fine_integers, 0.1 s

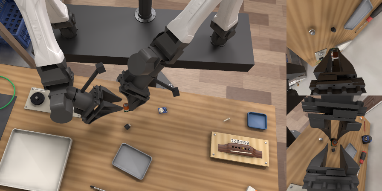R 374 -61 125, 9 76 -64, 89 23 40, 37. L 372 -19 101, 48 -57 -67, 87 23 43, 21. Camera 612 31 838, -35 -2 -93, -6 100 0
37444,-6070,12470,-13787,-21456,-10759,3700,37244,-1938,10122,15574,16992,-1325,2075

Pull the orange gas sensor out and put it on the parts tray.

37404,-4965,11761,-13904,-21251,-10600,3700,37248,-1943,10138,15578,16988,-1325,1075
